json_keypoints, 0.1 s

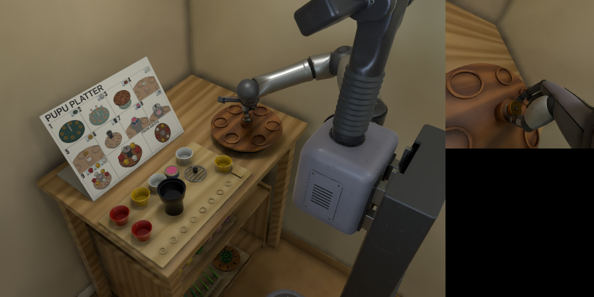R 492 -324 92, 2 0 -100, 39 -92 1, 11, tips 5 23 103, 14 55 105, 5 37 53, -8 36 47. Base. Camera -109 624 975, 44 -59 -68, -80 -60 0
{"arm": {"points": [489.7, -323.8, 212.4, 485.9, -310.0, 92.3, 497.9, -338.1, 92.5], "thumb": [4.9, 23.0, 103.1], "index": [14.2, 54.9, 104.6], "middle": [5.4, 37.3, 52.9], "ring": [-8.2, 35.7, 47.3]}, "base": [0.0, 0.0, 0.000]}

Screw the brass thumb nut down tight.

{"arm": {"points": [488.4, -323.6, 212.4, 486.9, -314.6, 92.3, 494.0, -333.3, 92.5], "thumb": [23.9, 59.7, 84.3], "index": [19.9, 22.6, 87.5], "middle": [5.5, 37.4, 52.9], "ring": [-8.2, 35.8, 47.3]}, "base": [-0.1, 0.0, 0.000]}
